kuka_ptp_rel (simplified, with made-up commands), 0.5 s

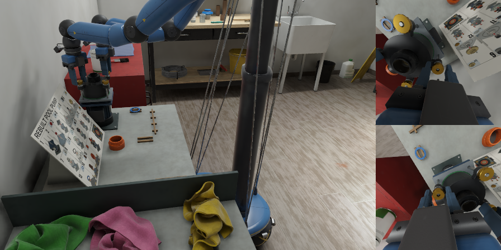R joints -17 29 74 0 -104 -166, 585 -66 253, 0 0 -100, -5 100 0, 37. L joints -14 44 48 0 -92 166, 660 75 253, 0 0 -100, 46 89 0, 37. Torso joints 833. Base. Camera 31 1197 724, 10 -86 -50, -99 -13 1

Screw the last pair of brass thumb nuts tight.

R: PTP_REL {A1 -0.04, A2 -0.08, A3 0.22, A4 -0.01, A5 -0.17, A6 0.03}
R: GRIP(14.9)
L: PTP_REL {A1 0.01, A2 -0.38, A3 0.76, A4 -0.08, A5 -0.08, A6 -0.01}
L: GRIP(14.2)
